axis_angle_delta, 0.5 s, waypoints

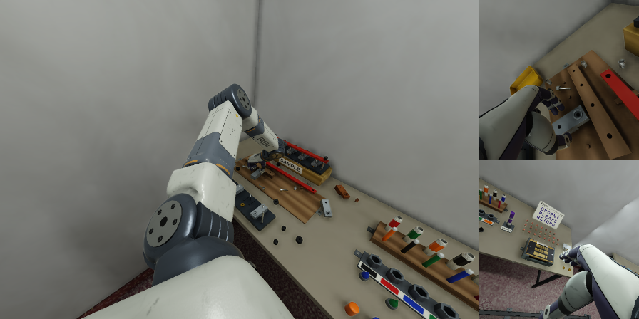R 340 -497 433, 0 0 -100, 100 0 0, 96, tips 15 -12 123, 21 106 124, 4 106 125, -13 107 122, -28 104 102. L 436 661 44, 0 0 -100, 39 -92 0, 41, tips 15 -19 124, 24 -75 126, 6 -74 126, -10 -40 66, -21 -39 60. Base. Head 67 36. Camera 84 80 610, 32 74 -59, 92 -40 0

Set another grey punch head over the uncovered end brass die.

right position: 0.0 0.0 0.0
left position: 0.0 0.0 -1.7; rotation: 0.14 -0.98 -0.12 0.1; gripper: 2.2; thumb: 0.0 -0.9 0.0; index: 0.0 1.1 0.0; middle: 0.0 1.1 0.0; ring: 0.0 0.0 -0.1; little: 0.0 0.0 0.0
base: 0.0 0.0 0.0
head: -0.1 0.0
